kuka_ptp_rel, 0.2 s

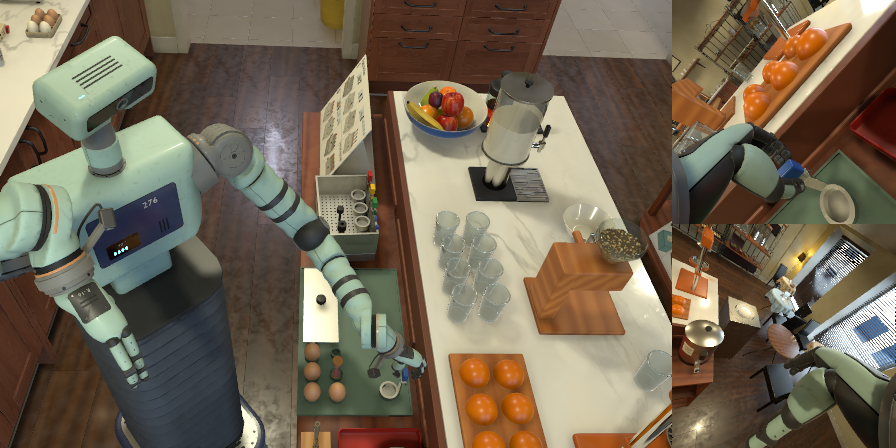R joints 130 70 -82 94 -113 110 -163, 432 -182 736, 0 0 -100, 100 0 0, 81, tips 13 -10 103, 18 89 104, 3 90 105. L joints 25 29 -20 70 25 -85 95, 521 382 112, -1 0 -100, -64 -76 0, 27, tips 13 -20 105, 18 -59 105, 4 -59 105. Torso joints 440. Base. Camera 880 -260 1420, -47 47 -74, 66 75 5

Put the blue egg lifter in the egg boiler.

L: PTP_REL {A1 0.03, A2 -0.01, A3 -0.01, A4 -0.05, A5 0.00, A6 0.02, A7 -0.01}
L: GRIP(17.7)
L: SET_thumb({thumb_x -0.1, thumb_y -6.2, thumb_z 0.0})
L: SET_index({index_x 0.3, index_y 4.7, index_z 0.0})
L: SET_middle({middle_x -0.3, middle_y 4.7, middle_z 0.0})
